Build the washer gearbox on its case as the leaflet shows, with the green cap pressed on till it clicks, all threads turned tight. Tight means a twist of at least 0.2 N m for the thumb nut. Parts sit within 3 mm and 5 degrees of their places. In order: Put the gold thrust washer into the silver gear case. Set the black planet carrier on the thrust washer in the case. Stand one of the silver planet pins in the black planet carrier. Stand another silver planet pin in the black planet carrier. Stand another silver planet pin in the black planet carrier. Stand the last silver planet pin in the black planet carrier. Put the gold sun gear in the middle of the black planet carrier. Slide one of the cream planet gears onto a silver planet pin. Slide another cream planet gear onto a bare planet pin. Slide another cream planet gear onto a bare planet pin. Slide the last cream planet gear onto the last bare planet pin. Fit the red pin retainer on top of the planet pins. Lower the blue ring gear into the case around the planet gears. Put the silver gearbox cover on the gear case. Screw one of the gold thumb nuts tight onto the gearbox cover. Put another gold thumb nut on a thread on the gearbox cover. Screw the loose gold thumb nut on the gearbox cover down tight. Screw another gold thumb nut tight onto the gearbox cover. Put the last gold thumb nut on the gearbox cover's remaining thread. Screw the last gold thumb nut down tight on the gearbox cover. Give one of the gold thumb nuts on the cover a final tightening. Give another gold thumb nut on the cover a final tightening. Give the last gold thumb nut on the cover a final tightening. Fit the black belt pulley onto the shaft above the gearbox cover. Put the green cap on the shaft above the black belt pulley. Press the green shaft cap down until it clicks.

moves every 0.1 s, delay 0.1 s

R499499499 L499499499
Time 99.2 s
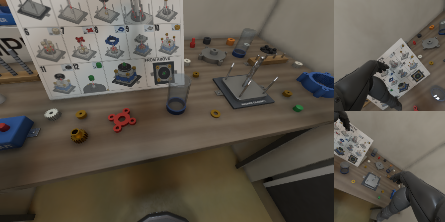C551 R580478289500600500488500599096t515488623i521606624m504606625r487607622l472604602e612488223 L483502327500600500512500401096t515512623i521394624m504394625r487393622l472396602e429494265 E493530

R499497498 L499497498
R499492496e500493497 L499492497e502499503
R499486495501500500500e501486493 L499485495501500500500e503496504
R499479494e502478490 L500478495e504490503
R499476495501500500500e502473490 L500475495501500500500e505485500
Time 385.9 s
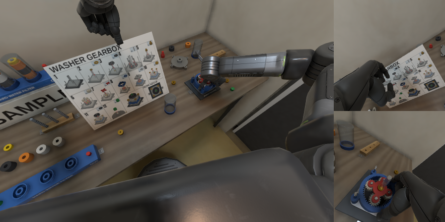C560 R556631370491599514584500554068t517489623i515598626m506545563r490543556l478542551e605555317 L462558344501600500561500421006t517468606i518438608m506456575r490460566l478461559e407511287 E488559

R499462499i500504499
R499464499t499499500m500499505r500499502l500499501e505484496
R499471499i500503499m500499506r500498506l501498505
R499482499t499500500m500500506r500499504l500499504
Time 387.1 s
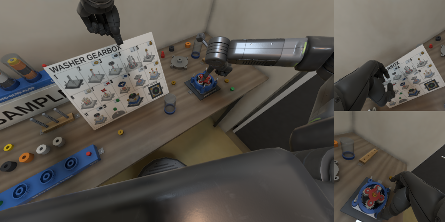C560 R556614370491599514584500554065t515492624i515600625m506544574r490541564l479539558e607548315 L462558344501600500561500421006t517468606i518438608m506456575r490460566l478461559e406511287 E488559

R484494522502490501500t500513500i500494499
R479495530502487501500t500513500i500492499
R474498537503484502500t500512500i500489500e484500512
R470501543503481503500t500504500i500489500e479500515
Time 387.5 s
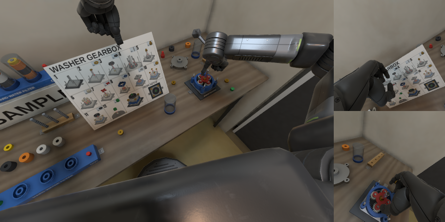C560 R551613378488598515578500563040t515510624i515588626m506544574r490540566l479539560e604548317 L462558344501600500561500421006t517468606i518438608m506456575r490460566l478461559e406511287 E488559

R469506546503480503500t500502500i500495500e478503515
R469511547503480503500t500502500i500496500e475508516
R469516547503480503500e474512515
R469517546503480503500t500505499i500492499m500500499r500500499l500500499e471514515
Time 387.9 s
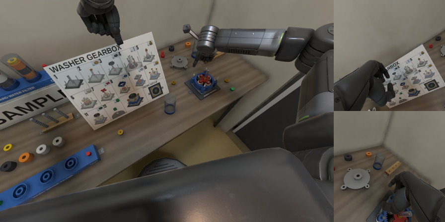C560 R539615395481597513559501580029t515516624i515578625m506544574r490540566l479539560e596549323 L462558344501600500561500421006t517468606i518438608m506456575r490460566l478461559e406511287 E488559

R470519545503481503500t500501500i500499500m500500501r499500500l500501500e467517515
R472517542502482504500m500500501r500500501e466517514
R475515537502484503500r500500501
R479512530502487503500i500501500
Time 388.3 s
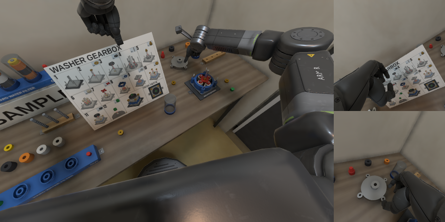C560 R529622410475596510540500592025t515519624i515574625m506543574r490540566l479539560e583555328 L462558343501600500561500421006t517468606i518438608m506456575r490460566l478461559e406511287 E488559

R484509522502491502500
R490506515501494502500
R495503507501497501500m500500499
hold
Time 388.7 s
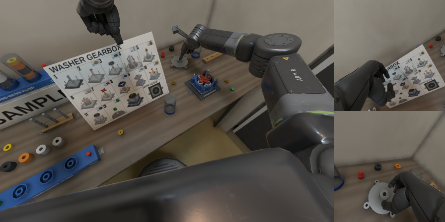C560 R521626421470595507525500597027t515518624i515576625m506544575r490540567l479540560e573560331 L462558343501600500561500421006t517468606i518438608m506456575r490460566l478461559e407510287 E488559

hold
hold
R500503499
R499508499
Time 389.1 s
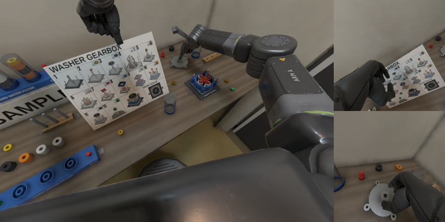C560 R521627422470595507523500597027t515518624i515576625m506544574r490540567l479540560e572560331 L462557343501600500561500421006t517468606i518438608m506456575r490460566l478461559e407510287 E488559

R499513499
R499514499
R500513499
R500510498
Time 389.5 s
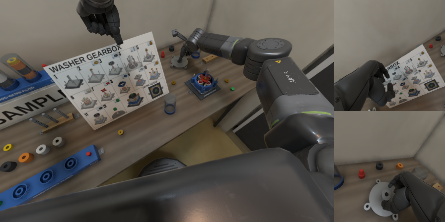C560 R520631423470595507523500597027t515518624i515576625m506544574r490540567l479540560e571563331 L462558343501600500561500421006t517468606i518438608m506456575r490460566l478461559e407510287 E488559

R500505499
hold
hold
hold
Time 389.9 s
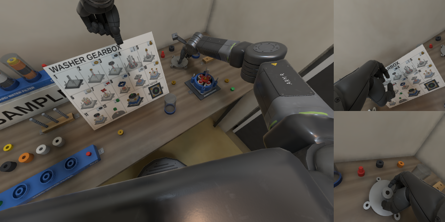C560 R521635423470595507523500597027t515518624i515576625m506544574r490540567l479540560e570565331 L462558343501600500561500421006t517468606i518438608m506456575r490460566l478461559e407510287 E488559

Rt500505500i500495500
hold
Rt500505500i500495500
Rt500504500i500495500
Rt500504500i500495500
Rt500505500i500499500
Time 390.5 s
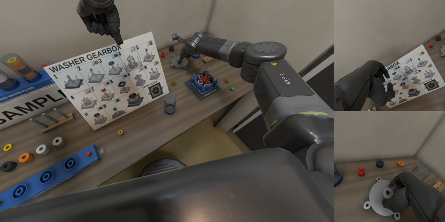C560 R521635423470595507523500597019t515523625i515571626m506543574r490540567l479540560e570565331 L462558343501600500561500421006t517468606i518438608m506456575r490460566l478461559e407510287 E488559

Rt500509498i501490498r500500499l500500499
Rt502526491i504473490m500500498r500500497l500500498
Rt504540482i507459480m500500497l500500497
Rt505544478i508457476m500500497r500500497l501500497
Ri508456476m500500497r500500497
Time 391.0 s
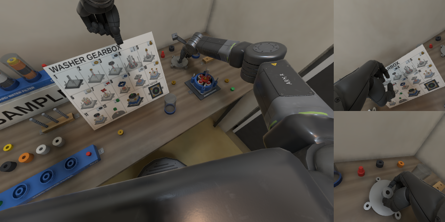C560 R521635423470595507523500597014t516527624i515568625m506544571r490540564l478540557e570565331 L462558343501600500561500421006t517468606i518438608m506456575r490460566l478461559e407510287 E488559

Rm500500497r500500497l501501498
Rt505542479m500500497r500500497l500500498
Rm500500497r500500497l500500498
hold
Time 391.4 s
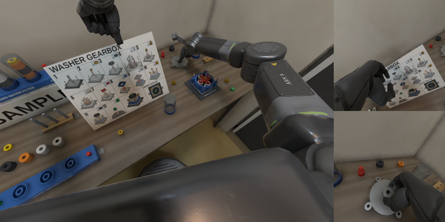C560 R521635423470595507523500597013t515528624i515569625m506544568r490540561l479540555e570565331 L462558343501600500561500421006t517468606i518438608m506456575r490460566l478461559e407510287 E488559

Rm500500497r500501497l500501498
hold
hold
Rm500501498r500501499l500501499
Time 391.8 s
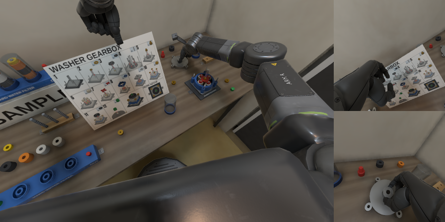C560 R521635423470595507523500597013t515528624i515569625m506544564r490541557l478541552e570565331 L462558343501600500561500421006t517468606i518438608m506456575r490460566l478461559e407510287 E488559

hold
hold
R500488497500499500500r499501499l500500499
R502477494500498500500e511485500
R508466487500494500500e527477495
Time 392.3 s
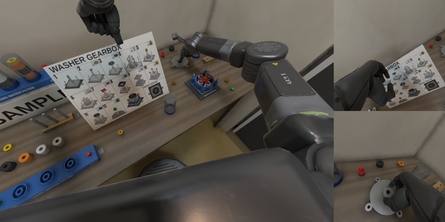C560 R521633422470595507522500597013t514528624i515569625m506545563r490542556l478542551e571565331 L462558343501600500561500421006t517468606i518438608m506456575r490460566l478461559e407510286 E488559

R515460477500490500500e541474490
R523456465500485500500e555476483
R528451458500482500500e560475475
R531449454500480500500e560475468
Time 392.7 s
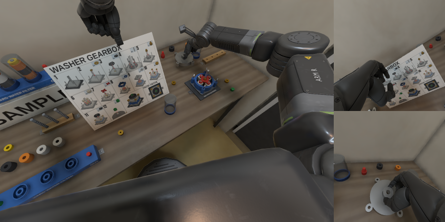C560 R527619413469595503509500600013t514529624i515569625m506545563r490542556l478542551e585556328 L462558343501600500561500421006t517468606i518438608m506456575r490460566l478461559e407510287 E488559

R531448452500479500500
R532457449499477500500
R533467446499475500500
R534480446499475500500
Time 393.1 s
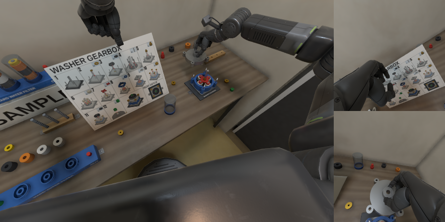C560 R539603395470595494481500598013t513529623i515569625m506545563r490542556l478542551e607549315 L462558344501600500561500421006t517468606i518438608m506456575r490460566l478461559e406511287 E488559

R531490450500477501500t509540480r500501500
R524501461500483501500
R516506474500488501500
R507506487
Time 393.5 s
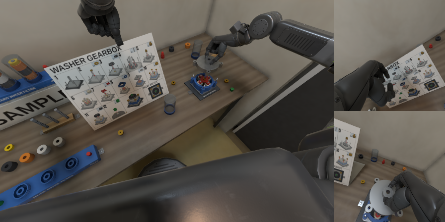C560 R551601378472595487456499590013t515529624i515569625m506545563r490543556l478542551e620550301 L462558344501600500561500421006t517468606i518438608m506456575r490460566l478461559e406511287 E488559

hold
R499499498
hold
hold
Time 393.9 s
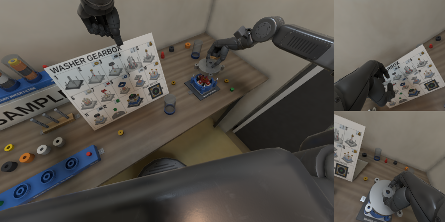C560 R552602376472595486453499588013t515529624i515569625m506545563r490543556l478542551e622551298 L462558344501600500561500421006t517468606i518438608m506456575r490460566l478461559e406511287 E488559

hold
R500500499499507501500
R500503499499513502500
R500504498499512502500
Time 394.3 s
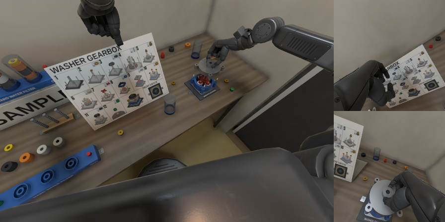C560 R552602376471595486455500589013t515529624i515569625m506545563r490543556l478542551e622551298 L462558344501600500561500421006t517468606i518438608m506456575r490460566l478461559e406511287 E488559

R499504498
R499504498
R499504499
hold
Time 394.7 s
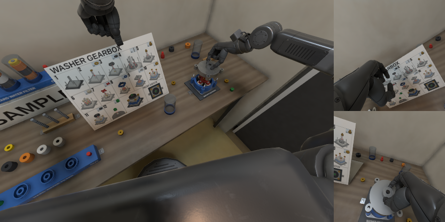C560 R552605376468594488465500594013t516529624i515569625m506545563r490543556l478542551e623551297 L462558344501600500561500421006t517468606i518438608m506456575r490460566l478461559e406511287 E488559

hold
hold
R500502498
R500506498
R500510499
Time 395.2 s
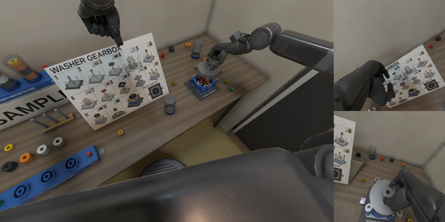C560 R552606376468594488465500594013t516529624i515569625m506545563r490543556l478542551e623552297 L462558344501600500561500421006t517468606i518438608m506456575r490460566l478461559e406511287 E488559

R499511499
R499509499
R499507499
R499502499
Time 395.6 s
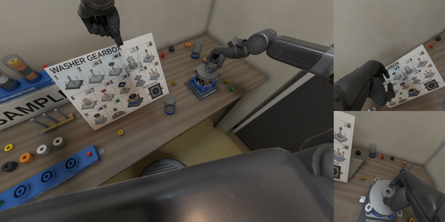C560 R552611376468594488465500594013t516529624i515569625m506545563r490543556l478542551e623553297 L462558344501600500561500421006t517468606i518438608m506456575r490460566l478461559e406511287 E488559

hold
hold
hold
R499500499
R499502499e499498502
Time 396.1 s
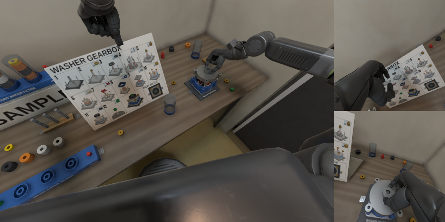C560 R552612376468594488465500594013t516529624i515569625m506545563r490543556l478542551e623553297 L462558344501600500561500421006t517468606i518438608m506456575r490460566l478461559e406511287 E488559

R499504499
R499503500
R499503499
R499502499
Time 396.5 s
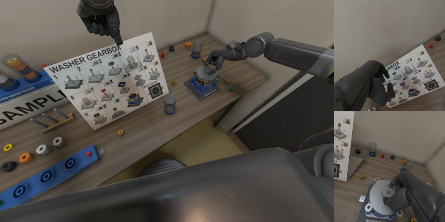C560 R552613376468594488465500594013t516529624i515569625m506545563r490543556l478542551e622552298 L462558344501600500561500421006t517468606i518438608m506456575r490460566l478461559e406511287 E488559

R500501499
hold
hold
hold
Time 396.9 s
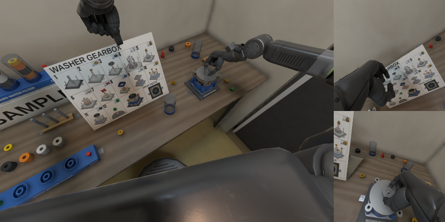C560 R552615376468594488465500594013t516529624i515569625m506545563r490543556l478542551e622553298 L462558344501600500561500421006t517468606i518438608m506456575r490460566l478461559e406511287 E488559

R499500499
R499504499
R499508499
R499511498
R499510498
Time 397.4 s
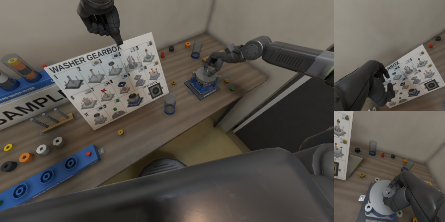C560 R552617376468594488465500594013t516529624i515569625m506545563r490543556l478542551e622553298 L462558344501600500561500421006t517468606i518438608m506456575r490460566l478461559e406511287 E488559

R499508499
R499506499
R499504499
hold
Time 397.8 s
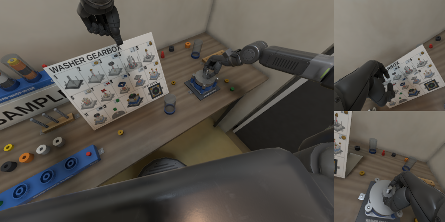C560 R552621376468594488465500594013t516529624i515569625m506545563r490543556l478542551e621555299 L462558344501600500561500421006t517468606i518438608m506456575r490460566l478461559e406511287 E488559

hold
hold
R500499499500499500500t503522493i504474492
Rt499500500i500499500
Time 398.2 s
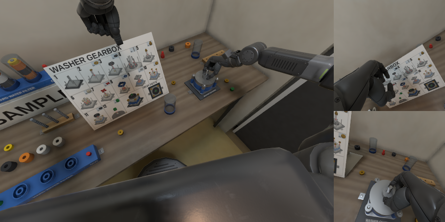C560 R552622376468594488465500594013t516528624i515569625m506545563r490543556l478542551e621555299 L462558344501600500561500421006t517468606i518438608m506456575r490460566l478461559e406511287 E488559

Rt500499500i500501500
R499499498i499502500
Rt501500499i500502499
R499498499t501499500i500502500
R500490499t500492500i500507500m500499504r500498504l501499503
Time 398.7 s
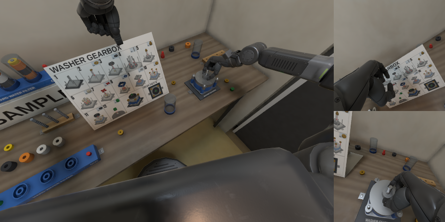C560 R552622376468594488464500593017t515525624i515571625m506545563r490543556l478542551e621555299 L462558344501600500561500421006t517468606i518438608m506456575r490460566l478461559e406511287 E488559

R499481499i500505500m500498507r500499503l500499503
R499475499t499495500i499502500m500498507r500498507l501498505
R499475499i500498500m500500506l500499504
R500483498i500498500m500501504r500500504l500500502
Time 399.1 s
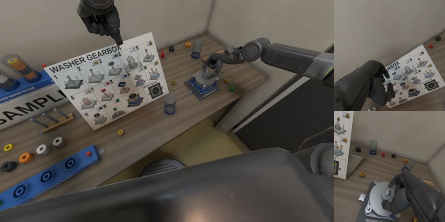C560 R552617376468594488464500593026t515518624i515577625m506542569r490541560l478540554e622554298 L462558344501600500561500421006t517468606i518438608m506456575r490460566l478461559e406511287 E488559

Rm500501503r500500502l500500502
Rt500501500r500500502
Rl501500502
Rm500500501
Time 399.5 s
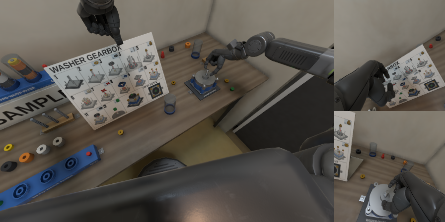C560 R552613376468594488464500593026t515519624i515575625m506543574r490541565l478539558e622553298 L462558344501600500561500421006t517468606i518438608m506456575r490460566l478461559e406511287 E488559

R499493499t500500501r500500501l501500501
R499483499t501509499i501490499m500500499r500500499
R504477500501499499500t500502500i500498500m500501500r500499500
R512479502501497497500t500508499i500493499m500500499
R525493505503494494500t499498500i499502500m500500501r500500501
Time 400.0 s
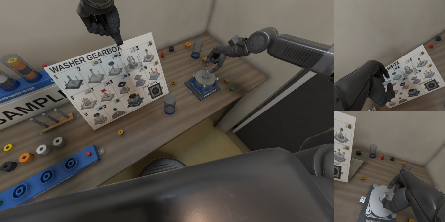C560 R553608376469594488463500593018t516524624i516569625m506544574r490540565l479539559e623552297 L462558344501600500561500421006t517468606i518438608m506456575r490460566l478461559e406511287 E488559

R538512508504491490500e502499497
R548531510506489487500
R551540511507488487500
R549545510507489487500
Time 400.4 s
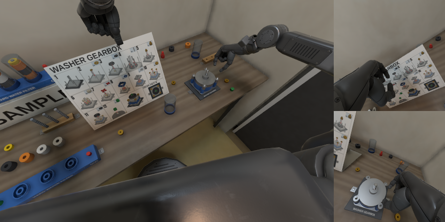C560 R566611380480598490454500589020t515522624i515571625m506543574r490540566l479539559e624552296 L462558344501600500561500421006t517468606i518438608m506456575r490460566l478461559e406511287 E488559

R544542509507490489500
R536535507506492490500
R527526505505494493500
R517516503504496495500
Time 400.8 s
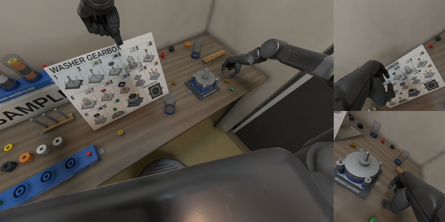C560 R584628384496600497443500582021t515522624i515571625m506544574r490540566l479539559e623556296 L462558344501600500561500421006t517468606i518438608m506456575r490460566l478461559e406511287 E488559

R508507501
R501500500501499499500
hold
hold
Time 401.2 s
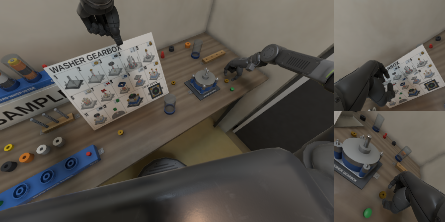C560 R588632385500600500439500580021t515522624i515571625m506544574r490540566l479539559e623558297 L462558344501600500561500421006t517468606i518438608m506456575r490460566l478461559e406511287 E488559

R499503499
R499508499
R499513499
R499514499
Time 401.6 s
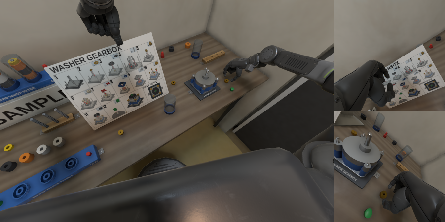C560 R588634385500600500439500580021t515522624i515571625m506544574r490540566l479539559e622559297 L462558344501600500561500421006t517468606i518438608m506456575r490460566l478461559e406511287 E488559

R499513499
R500510498
R499505499
hold
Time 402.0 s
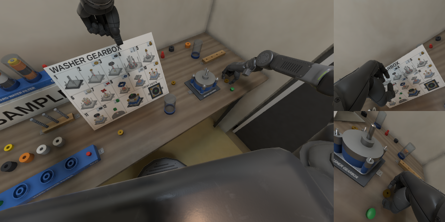C560 R589640385500600500439500580021t515522624i515571625m506544574r490540566l479539559e621561298 L462558344501600500561500421006t517468606i518438608m506456575r490460566l478461559e406511287 E488559

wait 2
Rt500502500i500499500
Rt500504500i500496500
hold
Rt500503500i500496500
Rt500503500i500496500
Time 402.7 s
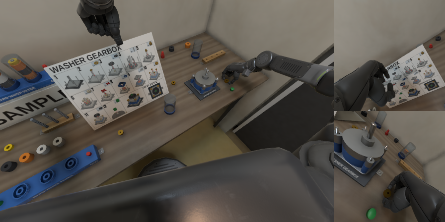C560 R588640385500600500439500580017t515524624i515569625m506543574r490540566l479539559e621561298 L462558344501600500561500421006t517468606i518438608m506456575r490460566l478461559e406511287 E488559

Ri500496500
Rt500503500i500496500
Rt500503500i500496500
Rt500499500i500499500
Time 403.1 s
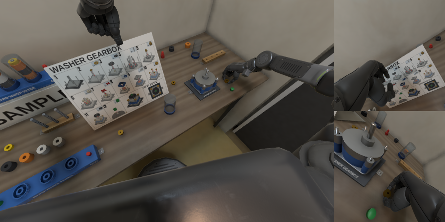C560 R588640385500600500439500580012t515527624i515565625m506543574r490540566l479539559e621561298 L462558344501600500561500421006t517468606i518438608m506456575r490460566l478461559e406511287 E488559

Rt501504499i501496499m500500498r500500498l500500499
Rm500500497r500500497l500500497
Rt501506499i501495499m500500497r500500497
Rm500500497r500500497l500500498
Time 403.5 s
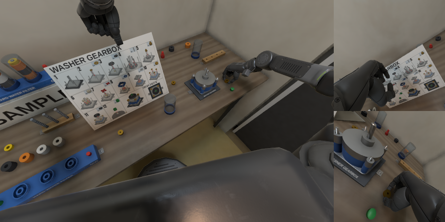C560 R588640385500600500439500580011t515528624i516563625m507544573r490540565l479540558e621561298 L462558344501600500561500421006t517468606i518438608m506456575r490460566l478461559e406511287 E488559

Rt500505499m500500497r500500497l500501498
Rm500500497l500501498
Rm500500497r500501498l500501498
R499494499e500495502
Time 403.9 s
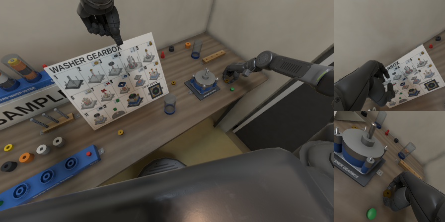C560 R588640385500600500439500580010t515528624i516563625m507544569r490540561l478540555e621561298 L462558344501600500561500421006t517468606i518438608m506456575r490460566l478461559e406511287 E488559

R499486498
R495477496500498500500
R489471493500494500500
R480465489500489500500
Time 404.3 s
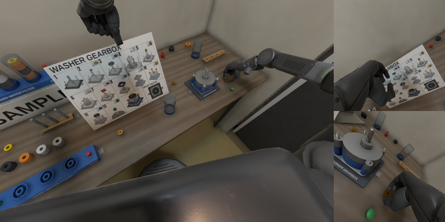C560 R588636385500600500439500579010t515528624i516563625m507544567r490541560l478541554e622558298 L462558344501600500561500421006t517468606i518438608m506456575r490460566l478461559e406511287 E488559

R471460485500484500500
R466457481500482500500
R464458480500481500500
R466464481500481500500
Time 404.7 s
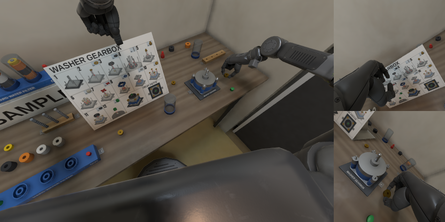C560 R579622380500600500426500567010t515528624i516563625m507544567r490541560l478541554e624555295 L462558344501600500561500421006t517468606i518438608m506456575r490460566l478461559e406511287 E488559

R469475483500483500500
R477491487499488500500
R487506493499493500500t502505499m500500499r500501499
R495512497
